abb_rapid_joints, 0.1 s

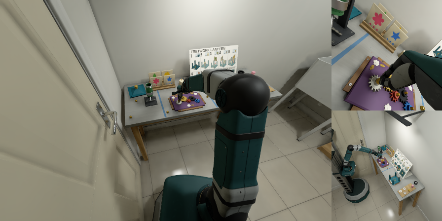R joints -15 25 103 15 0, 631 166 57, 1 0 -100, 97 26 1, 0, tips 15 40 124, 19 49 125, 7 44 69. Torso joints 474. Base. Head 8 49. Camera 16 183 622, 65 9 -75, 13 -99 0
MoveAbsJ [-14.7,24.7,102.8,15.1,-0.1], vmax, fine, tool0;
g_MoveTo 0.0;
Set_thumb [15.0,40.1,124.2];
Set_index [18.6,49.3,125.1];
Set_middle [6.7,43.5,69.2];
Set_torso [473.6];
Set_base [0.0,0.0,0.0];
Set_head [7.6,49.0];

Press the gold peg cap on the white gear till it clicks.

MoveAbsJ [-14.9,23.7,102.6,16.8,0.1], vmax, fine, tool0;
Set_thumb [15.5,39.6,123.2];
Set_index [17.2,52.0,124.6];
Set_middle [6.7,43.5,70.2];
